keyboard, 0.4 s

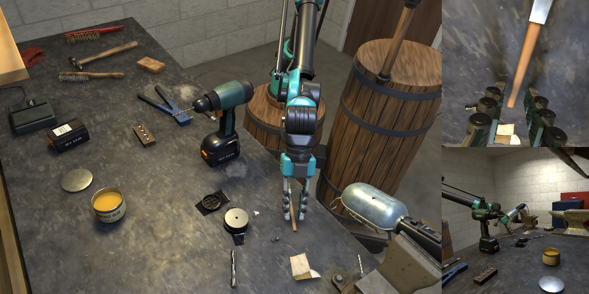R 205 801 585, 0 89 -46, 100 0 -1, 24. Camera 829, 0 69 72, 100 -1 0

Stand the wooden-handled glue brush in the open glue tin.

> f3 s7 i1 x24
